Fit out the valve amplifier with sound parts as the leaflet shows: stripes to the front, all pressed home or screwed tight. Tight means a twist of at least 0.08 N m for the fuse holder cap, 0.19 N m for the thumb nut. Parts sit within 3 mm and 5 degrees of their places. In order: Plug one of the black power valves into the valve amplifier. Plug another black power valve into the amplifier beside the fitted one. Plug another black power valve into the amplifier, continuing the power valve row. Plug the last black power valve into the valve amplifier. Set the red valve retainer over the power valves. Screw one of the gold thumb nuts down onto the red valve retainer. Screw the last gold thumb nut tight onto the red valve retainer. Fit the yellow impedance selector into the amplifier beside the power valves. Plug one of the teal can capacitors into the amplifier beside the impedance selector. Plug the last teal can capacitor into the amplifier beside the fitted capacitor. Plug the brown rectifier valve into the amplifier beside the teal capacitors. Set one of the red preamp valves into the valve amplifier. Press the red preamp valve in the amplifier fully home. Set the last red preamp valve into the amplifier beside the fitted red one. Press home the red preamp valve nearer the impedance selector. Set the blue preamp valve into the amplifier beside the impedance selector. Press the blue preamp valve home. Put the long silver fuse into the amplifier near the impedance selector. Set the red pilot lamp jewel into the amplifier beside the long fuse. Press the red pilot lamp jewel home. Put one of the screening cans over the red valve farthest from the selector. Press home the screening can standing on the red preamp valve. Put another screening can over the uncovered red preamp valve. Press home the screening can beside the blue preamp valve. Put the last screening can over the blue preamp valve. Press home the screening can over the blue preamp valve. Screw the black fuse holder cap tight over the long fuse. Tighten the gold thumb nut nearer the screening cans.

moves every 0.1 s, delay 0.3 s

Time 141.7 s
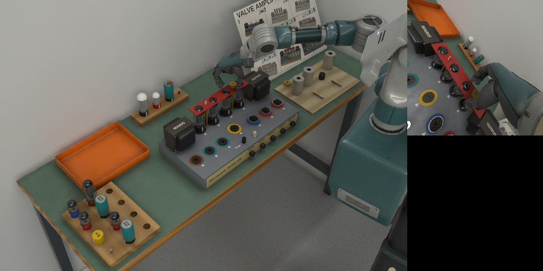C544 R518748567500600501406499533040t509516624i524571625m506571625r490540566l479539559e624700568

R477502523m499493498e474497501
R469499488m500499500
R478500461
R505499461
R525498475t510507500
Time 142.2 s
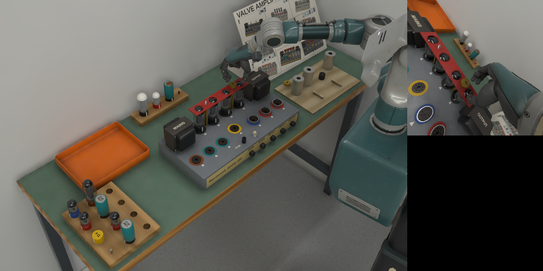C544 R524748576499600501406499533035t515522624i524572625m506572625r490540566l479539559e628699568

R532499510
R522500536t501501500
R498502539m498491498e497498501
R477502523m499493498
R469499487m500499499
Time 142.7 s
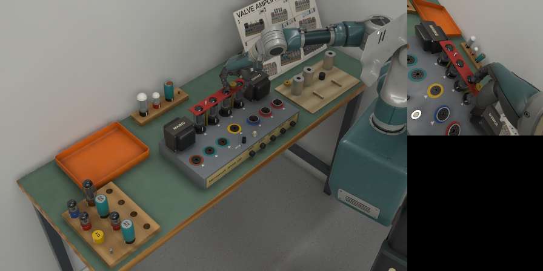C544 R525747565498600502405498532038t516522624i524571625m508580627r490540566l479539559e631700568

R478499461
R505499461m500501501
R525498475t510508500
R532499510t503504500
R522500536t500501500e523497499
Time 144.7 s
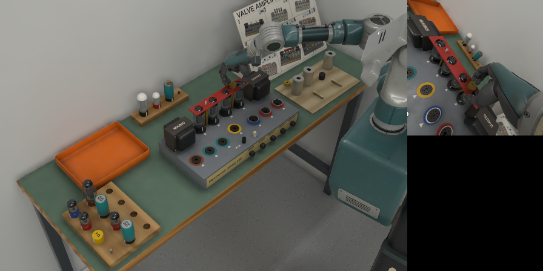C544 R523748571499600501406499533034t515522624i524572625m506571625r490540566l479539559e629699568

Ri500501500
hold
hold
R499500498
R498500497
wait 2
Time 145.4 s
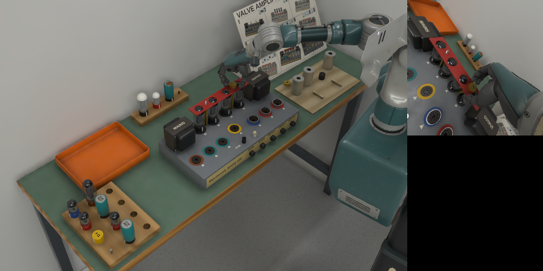C544 R522748570499600501406499533034t515522625i524571625m506571625r490540566l479539559e628699568

hold
Rt500505500i500496500m500495500
Rt500511500i500490500m500490500
Rt500506499i500498500m500498500
Rt502522493i499490497m500490496r500500498l500500499
Rt504538482i498483493m499484492r500500497l500500497
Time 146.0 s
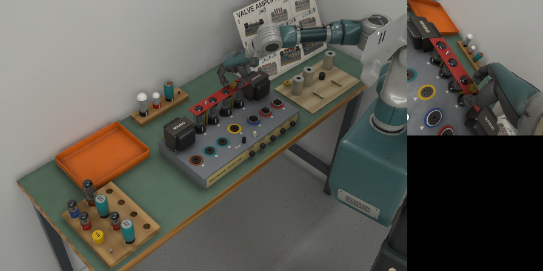C544 R522748570499600501406499533032t515523625i523571625m506571625r490540566l479539559e628699568

R500499498t507549470i497475490m499477488
Ri496476490r500500497l501501497
Rt507547470i495475489m501479489r500500497l501501498
Ri494473488m505486493l501501498
Rt507545471i498470486r500500497l500500498
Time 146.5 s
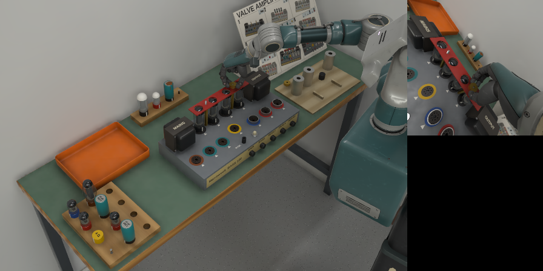C544 R522748569500600501406499533015t515532623i525563624m504561623r490540563l479539557e628699568

Rt504544473i498470487m500487494l500500498
Rt502541477i495474489m497489495r500501497l500500498
Rt500537481i498477491m498492496l500501498
Rt501534483m500493497
Rt502532485i497479492m500494497r499501498l500501499
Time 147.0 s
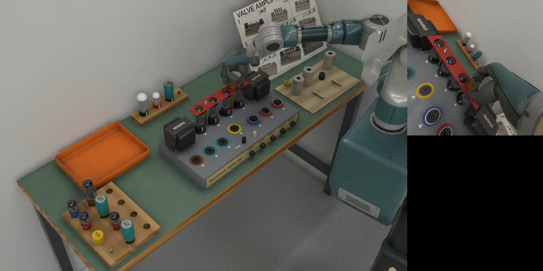C544 R523749571500600501406499534013t518533623i523565625m508557622r490540559l479540554e628699568

Rt504530486i496481493l500501499
Rt507529488i496483494r499501499
Rt508530487r500501499
Rt508531486i496481493m500491496
R498499496500503500500t509532485
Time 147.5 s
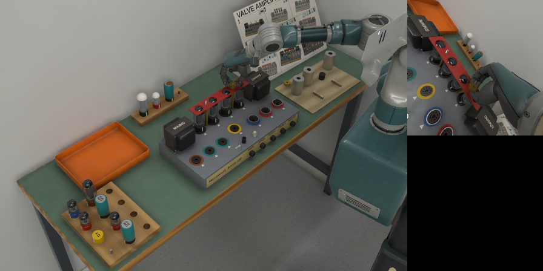C544 R522748570500600502406499534014t511533623i524564625m506560623r490542556l478542551e628699568

R498499496500511500500
R498498495500517501500t510534483i497480492m500490496
R498499495500519501500t510535483i497479492
R498499495500519500500t512535482m500489495
R497498495500519500500t512535483
R497498495500519500500
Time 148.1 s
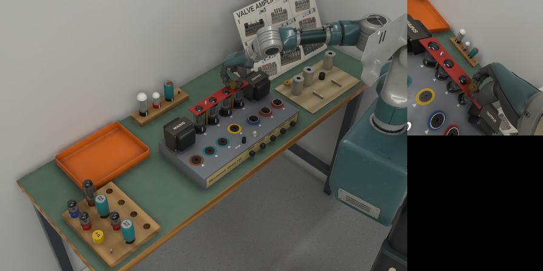C544 R522748570499600501413499550014t510533623i523564625m506560623r490543556l478542551e626699568

R498499496500520500500t514535483
R498499496500520500500
R498498496500519500500t516534484i498480492
R498498496500519500500e482497499
R497499496501520500500e481497498
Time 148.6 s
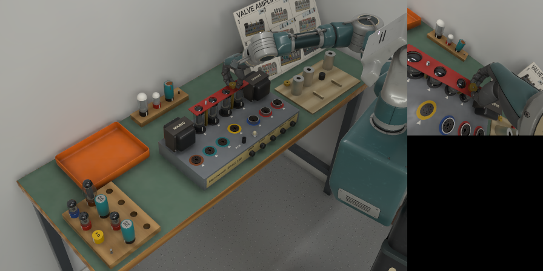C544 R522748569500600501436499577014t509533623i523564625m506561623r490543556l478542551e620699568

R497498496501518500500t517532485i495481492
R497498496500512500500t518531485m499489495
R497498497500508501500t519530486m499489496
R498498497500507501500t520530486
R498498497500507500500t520531485
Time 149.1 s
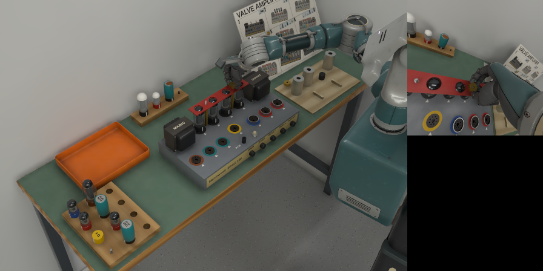C544 R522749569501600502463499593013t508534623i526563625m507561624r490543556l478542551e612699567

R497499497500507500500t521531485m499488495
R497498497500507500500
R497498497500507501500
R497499497500508501500
R497498497500508500500
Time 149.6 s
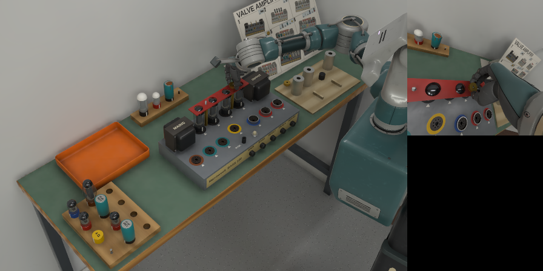C544 R522749569501600502476499597013t509534623i525563625m506562624r490543556l478542551e608699566

R497498497500507500500i496479491
R500499499500499500500
hold
R499499498
Ri494478490m500491496
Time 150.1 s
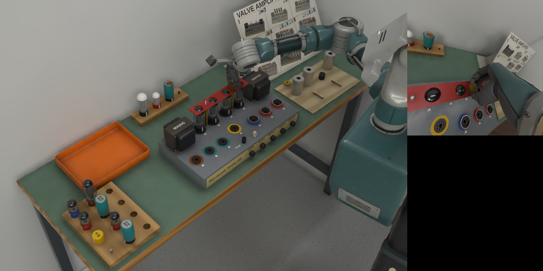C544 R522749569501600502487499599013t509534623i525563625m505561624r490543556l478542551e605699566

hold
R498499498500502501500
R498499498500508501500t520530485i495479491
R497499498500514500500
R497499498501517500500
R496499498501517500500
R496499498500511501500
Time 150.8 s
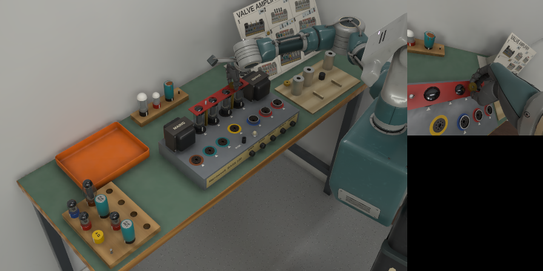C544 R523749569500600501487499599013t510534623i525563625m505560624r490543556l478542551e605700566

R495499498500504501500t520530486m500495498
Rt519528486m500498499
hold
Rt514520493i496485495m500499500
R495498499t505506499i499496499m500499500
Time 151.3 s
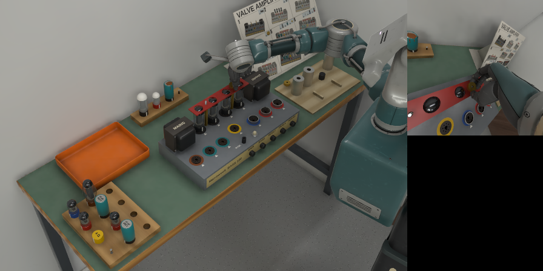C544 R523749569501600501508499600010t511534623i525564625m505556622r490543556l478542551e600701564

Rt500499500i501500500m500500499
Rt501499500i501501500m500501500
Rt502499500i500502500m500502500
Rt503498500i500503500m500502500
Rt504492501i500506500m501507501r500499502l500499501
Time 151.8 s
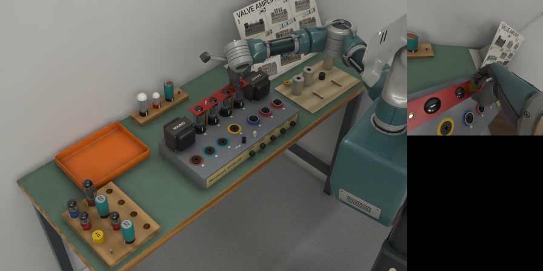C544 R523749569502600501509498600014t508533623i525565625m505558622r490543556l478542551e599701564

Rt506490501i500507500m501512502r500499504l500498504
Ri499504500m502513502r500498507l501497504
Rt503496500i499500500m502510501r500499506l501499505
Rt501500500m501502501
Rr500500502l500500503
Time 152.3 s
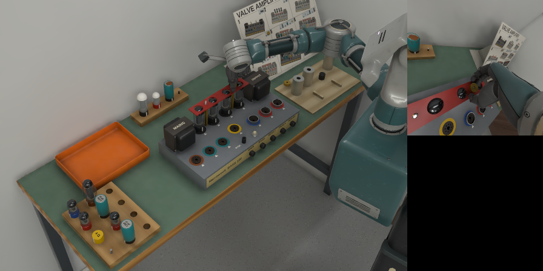C544 R521749569501600501508499600031t513524624i525572625m506568624r490541559l478540553e599700564

Rm499497500r500500502
Rr500500502l500500502
Rr500500502
hold
R501499499
hold
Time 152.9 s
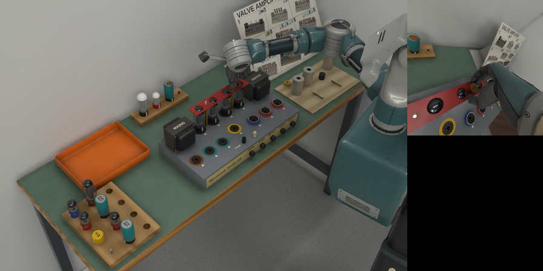C544 R522748569501600501509499600034t515522624i524571625m506571625r490540565l478539559e599700564

hold
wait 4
R500499498500492500500
R500499498500484500500
R501499499500481500500e518495505
R500500499500480500500
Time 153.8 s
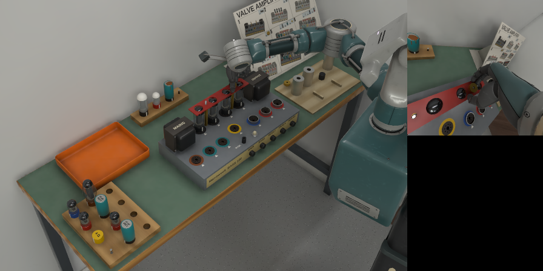C544 R522748569501600501507499600034t515522624i524571625m506571625r490540566l478540559e600700564

R500499499500480500500
R500499498500481501500
R500499498500481501500
R500500499500480500500
R500500499500481500500
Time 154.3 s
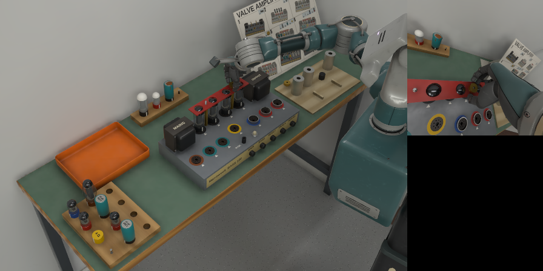C544 R522748569501600502471498596034t515522624i524571625m506571625r490540566l478540559e608699566

R500499499500481500500
R500499498500481500500e517497502
R500499498500481501500
R500499499500481501500
R500500499500480500500
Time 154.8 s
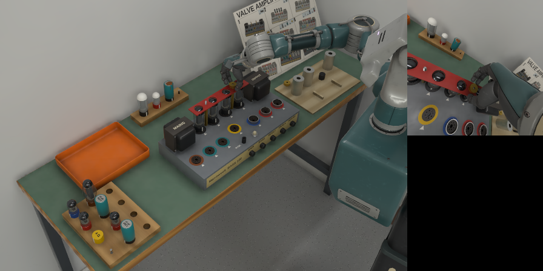C544 R522748569500600502439498579034t515522624i524571625m506571625r490540566l478540559e617700568

R500500499500481500500
R500499499500481500500
R500499499500481500500
R500499498500482501500
R500499498500489501500
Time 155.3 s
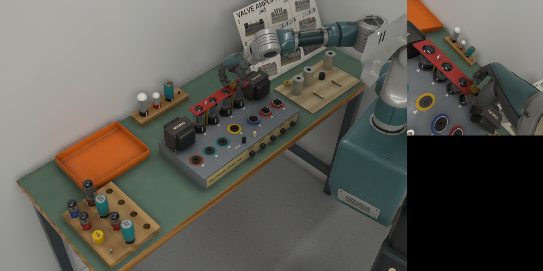C544 R521748569499600502415498553034t515522624i524571625m506571625r490540566l478540559e624699568

R501499499500496500500
hold
hold
hold
hold
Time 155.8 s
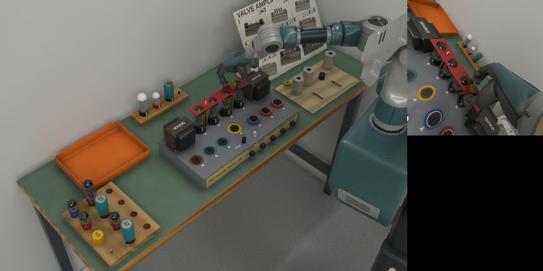C544 R521748569498600502406498533034t515522624i524571625m506571625r490540566l478540559e628700568

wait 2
Rt500504500i500495500m500495500
R501500499t500510500i500489500m500489500
Rt500503500i500497500m500498500
Rt501513497i499494498m500494498r500500499l501500499
Rt504530488i497487495m499488494r500500497l501500498
Rt507546475i496477491m499478489
Rt507547472i497476490m499479489r500500497l500500497
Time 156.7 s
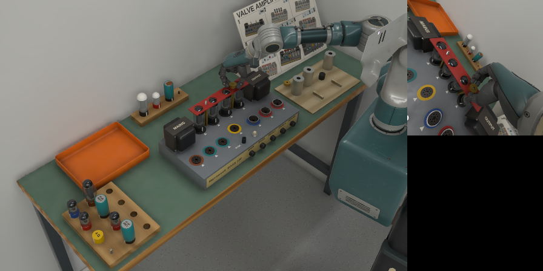C544 R522748569499600502406498534022t515527624i524565625m506565625r490540566l478540559e628700568

Rt508548471i497474488m499478488r500500497
Ri495475489l500500498
Ri492479490m498477488r500500497l501501498
Rt508546473i495479491m497479489l501501498
Rt508543477i495481492m498480491r500500497l500501498
